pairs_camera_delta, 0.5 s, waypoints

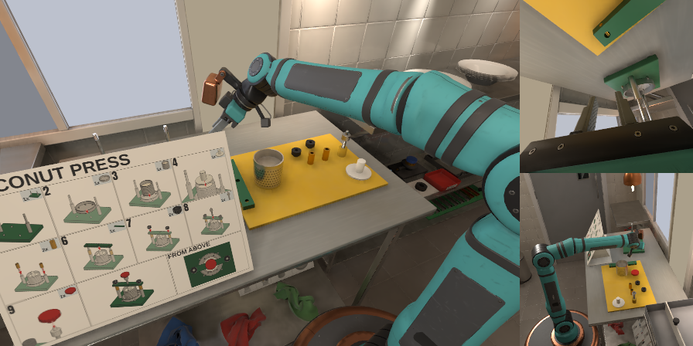R -130 -129 785, -68 51 53, -12 64 -76, 32. Base. Camera 533, 1 -77 -64

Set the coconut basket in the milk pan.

position x=+142 y=+30 z=-90 rotation rx=-6.1 ry=+35.4 rz=+13.8 grip=+77 | base forward=+0 left=+0 turn_left=+0.0
